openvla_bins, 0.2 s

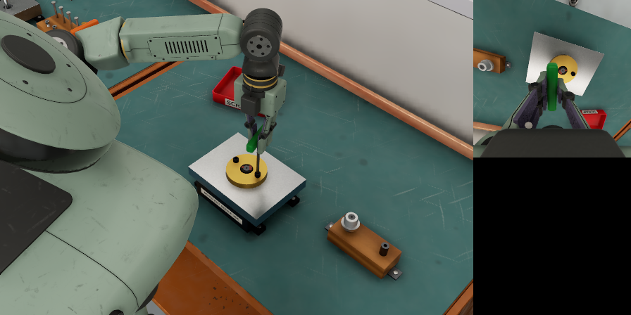R 44 -37 1161, 1 70 71, -87 -35 35, 14. Base. Camera 1006, -1 -69 -72

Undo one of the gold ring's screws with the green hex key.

128 128 128 127 69 69 0 128 128 128
